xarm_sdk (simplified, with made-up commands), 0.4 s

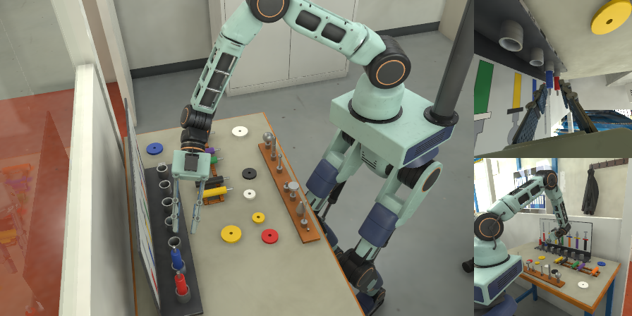R 644 -29 111, 55 65 -53, -82 55 -17, 31. Base. Camera 891 630 946, -39 -63 -67, -83 56 -4
arm.set_servo_cartesian([643.7, -28.6, 111.4, -162.1, 56.1, -109.1])
arm.set_gripper_position(189)
base.move(0.0, 0.0, 0.0)

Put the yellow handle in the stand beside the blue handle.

arm.set_servo_cartesian([618.6, -47.9, 112.0, -154.0, 43.4, -91.7])
base.move(-0.1, -0.1, 0.0)
